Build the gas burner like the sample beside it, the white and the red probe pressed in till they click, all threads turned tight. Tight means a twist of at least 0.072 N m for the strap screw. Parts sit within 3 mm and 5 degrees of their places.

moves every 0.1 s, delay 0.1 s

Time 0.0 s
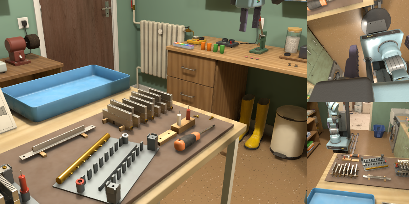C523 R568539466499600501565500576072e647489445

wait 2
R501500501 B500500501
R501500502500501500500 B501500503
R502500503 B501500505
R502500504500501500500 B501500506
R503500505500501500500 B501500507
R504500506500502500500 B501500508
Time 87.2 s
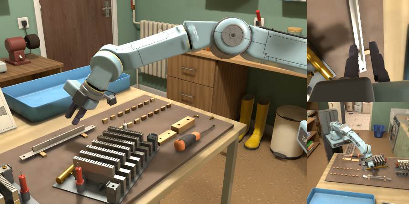C523 R446600441445583492429458557018e554542450

R499514500499501500500
R500506499
hold
hold
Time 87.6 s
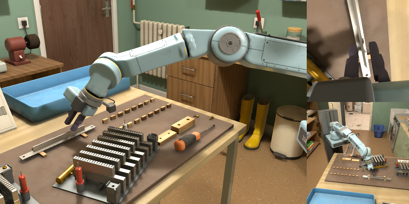C523 R445605441445583491430460560018e553547449

hold
R497512504
R494522507
R494519505
R497505501
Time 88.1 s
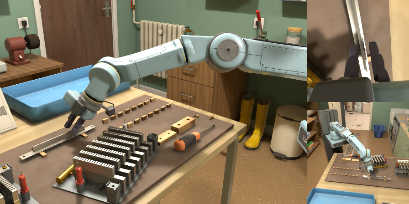C523 R443610443445583491430460559018e552554449

R500500500
R500501500
hold
R500500500501500500482
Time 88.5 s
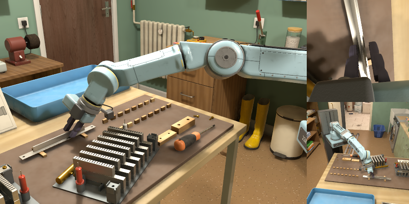C523 R443611443445583491430460559018e551556448

hold
hold
hold
hold
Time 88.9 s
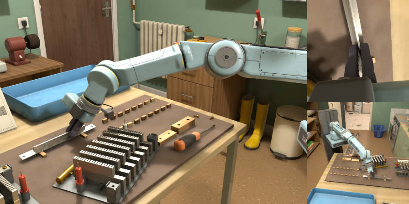C523 R443611443444583492430459559003e551556448

hold
hold
hold
R500499500
R500493500
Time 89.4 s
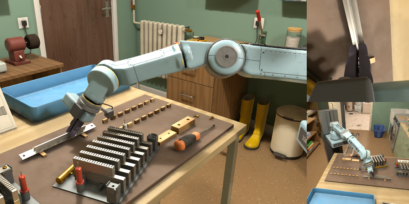C523 R443611443444583492430459559002e551556448

R501482499
R504474497499500499500
R514474492498498497500
R525478485497495495500
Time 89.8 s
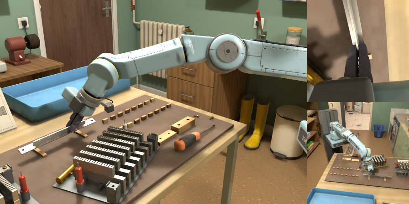C523 R443604443445583492430460559002e552551448

R536481478496494493500e516450515
R543486474496493491500
R547487472495492491500
R549486471494491491500
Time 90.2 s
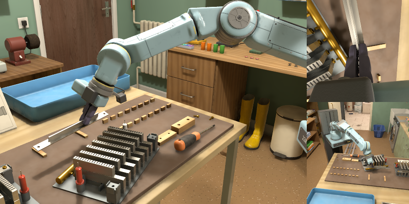C523 R458596434455588483422470555002e558530454

R548486471494491491500
R547487470494491490500
R546488471494491491500
R544490474494492492500
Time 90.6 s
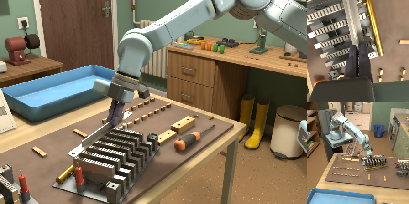C523 R479591421471591471412486545002e567515458

R536496478494494493500
R525505484496495495500
R512515492
R503520497
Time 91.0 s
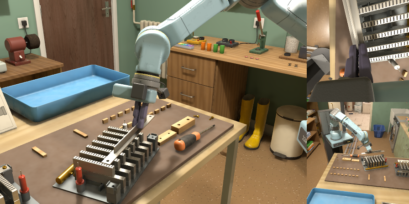C523 R495589412483591462407497537002e571509460

R500515499499500500500
R500505500
hold
hold
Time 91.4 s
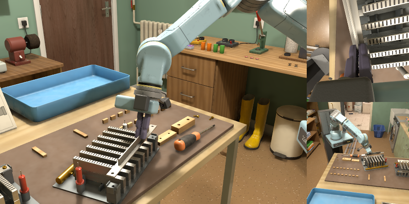C523 R496595411484591461407498536002e570511461

R499502501
R500505501
R500509500
R500512500
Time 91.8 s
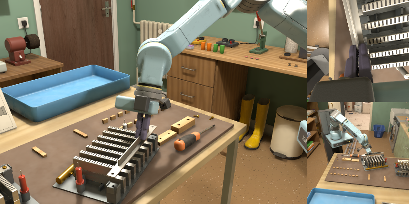C523 R496596411483591461407498536002e569512461

R500514500
R500513500
R500509500
R500504500
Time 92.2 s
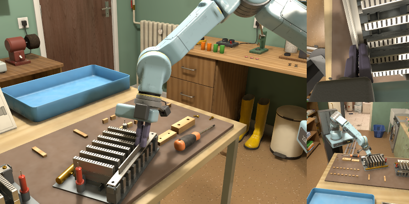C523 R496602411483591461407498536002e567515461

R500501500
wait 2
R501500500
R502501500500501500510
hold
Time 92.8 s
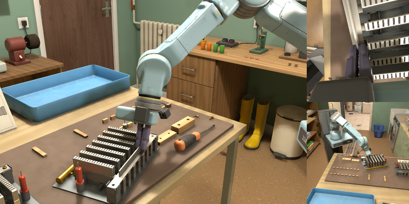C523 R496603411483591461407498536002e567516462

R501499499500500500500
R499489500
R497480503500502500500
R502480508498508498493
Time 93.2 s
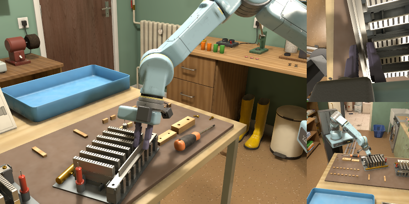C523 R497602411484591461407499536015e568514461

R508485513495516496500
R515493520492526493500
R520500525490534491500
R523503528488537489500
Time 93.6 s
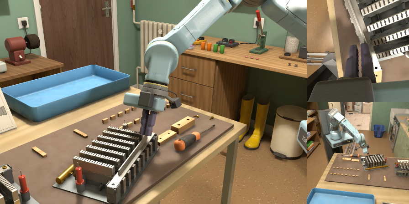C523 R500595416480589459418508557005e574507465

R524504529486537488500
R524505530485537487500
R524504530484537487500
R523504528484536487500
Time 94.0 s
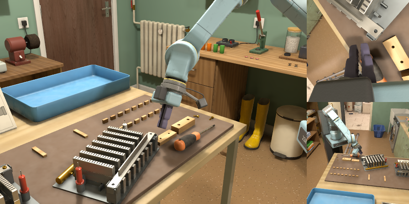C523 R511597429471585455465534587005e583501475

R524504529483536486500
R523504529482535485500
R523504529480534485500
R524504529479533485500
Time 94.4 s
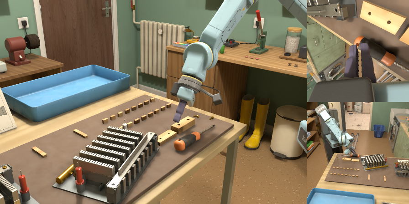C523 R521599442463580452523558578005e592500488

R524505530479533485512
R523504529479532485500
R523504528478531484500
R523504529477530484500
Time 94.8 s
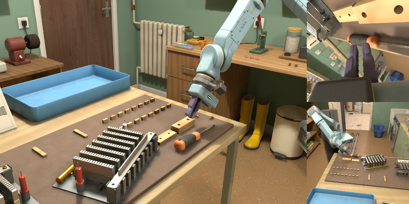C523 R531601456455573449568565533012e605504504

R524504528476529484500
R524504529475529484500
R523504529474529483500
R523505529474527483500e524504512
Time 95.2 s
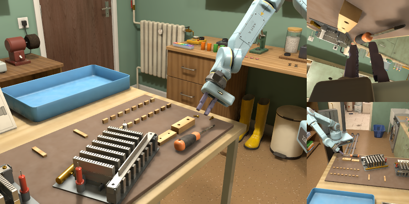C523 R542603468448566445585547476017e619509515

R522505527475525484500e520502508
R517507521480519487500e513504507
R511509514486512491500
R506512508492507495500
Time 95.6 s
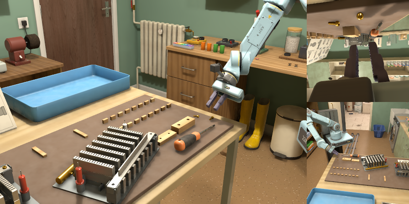C523 R551605480442559443575510434017e627510520

R503513503
R500508500
hold
hold
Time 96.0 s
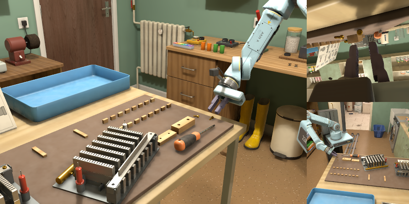C523 R552610482441557443570501429017e628514523

hold
R501509499500499500500
R502517499
R501514500
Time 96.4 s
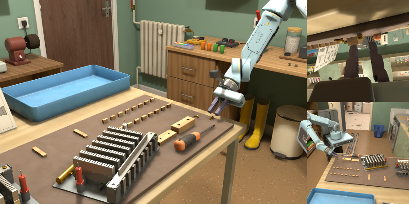C523 R553612482442557442571502430017e627516523

hold
hold
R500500500500500500483
hold
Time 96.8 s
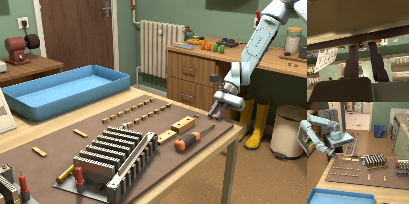C523 R553615482442557442571502430017e627519525

hold
hold
hold
hold
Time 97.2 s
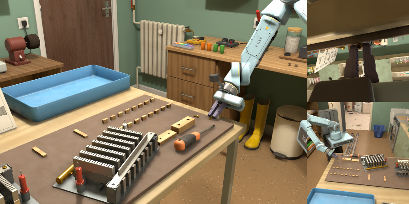C523 R553615482442557442571502430008e627519525

hold
hold
R500494500501499500500
R499488499502498501500
R494486493508494505500
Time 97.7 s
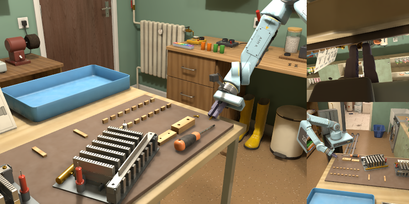C523 R553614482442557442572502430007e627518525

R487488487515489509500
R480491480523482513500
R475492474529476517500
R473493471532473518500
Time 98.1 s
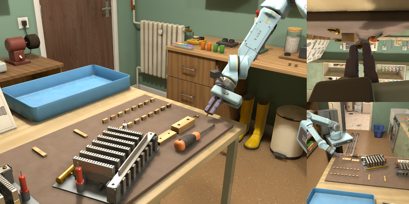C523 R548609477444562445580526446007e625514521

R473493471532472518500
R472493471532470517500
R473493472531470515500
R473493471531468514500
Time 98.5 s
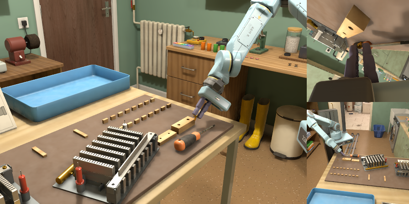C523 R536605464447572454579561505007e613512515

R473493472530468513500
R473493472530467512500
R475493474527469510500
R475493475526469509500
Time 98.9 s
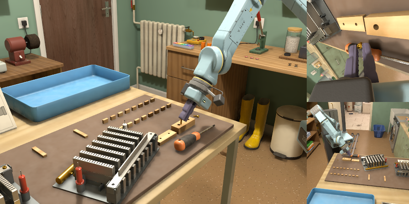C523 R524602451452580465547558567007e596500492

R476494475525469508500
R476494475524469506500
R475494475525468505500
R477495476523470505500
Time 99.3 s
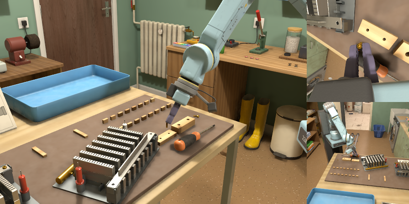C523 R513599439456586474500529596007e586494465

R481497479518474504500e489503466
R487501486512481502500e491505480
R494506494506491500500e493505491
R499507498502498500500
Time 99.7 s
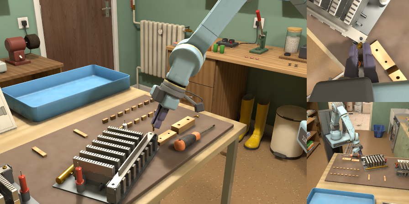C523 R505598430459590482461501592007e581494449

hold
hold
R500500500
hold
R500501500
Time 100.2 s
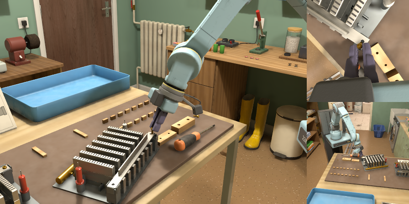C523 R504600430460590483460499591007e580495448

R500501500498500498500
R500501500496500496500
R500502500496500495500
R500504500498500496500
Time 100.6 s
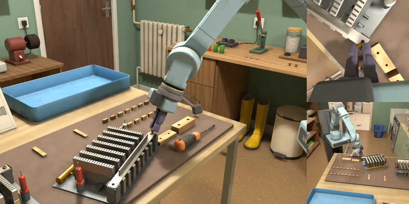C523 R504600430462591481460503591007e580496450

R500506500
R500506500
R500508500
R500509500
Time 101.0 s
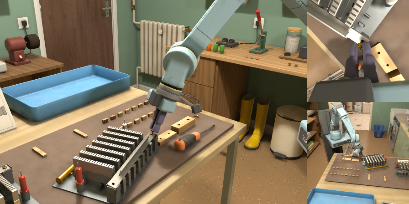C523 R504601430465591479460506591007e579497451

hold
hold
R500504500
R500499500
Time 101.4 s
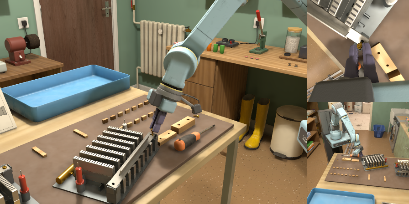C523 R504601430464591479460505591007e579497452

R500498500
hold
hold
hold
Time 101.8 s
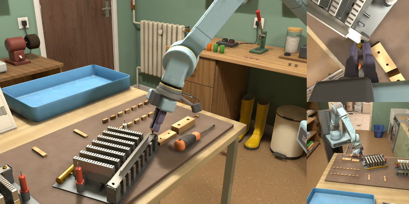C523 R504600430466592479460506591007e579497451

hold
R500501500501500501500
R500502500
R500502499501500501500
R500504500
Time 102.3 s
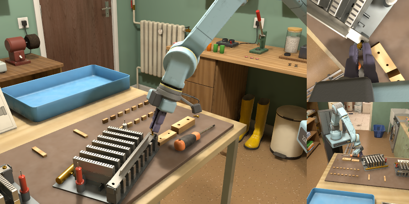C523 R504601430465591480460504591007e579497451

R500505500
R500507500
R500509500
hold
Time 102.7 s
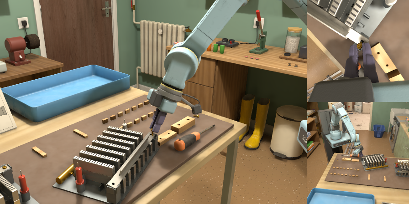C523 R504601430463591480460504591007e579497450

hold
R500504500
R500499500
R500498500
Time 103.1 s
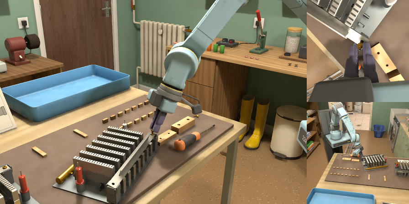C523 R504601430464591480460504591007e579497450

hold
hold
hold
R500500500500500501500
R499501500
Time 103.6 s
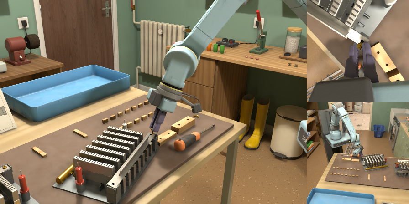C523 R504600430464591480460504591007e579496450

R499502500
R500503500501500501500
R500503500
R500505500
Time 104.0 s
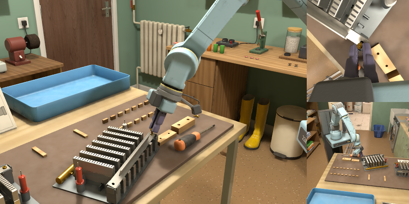C523 R504601430462591481460502591007e579497450

R500507500
R500509500
hold
R500509500500500498500
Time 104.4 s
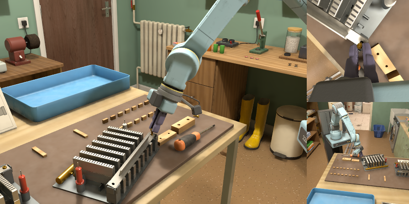C523 R504601430461590481460502591007e579497450

hold
hold
R500504500
R500499500
R500498500
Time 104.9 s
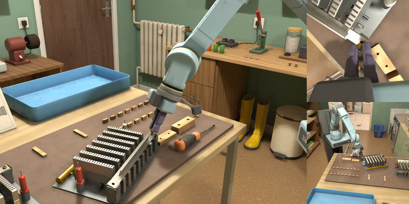C523 R504601430463591481460503591007e579497450

hold
hold
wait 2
R501501500501500500500
R501502500
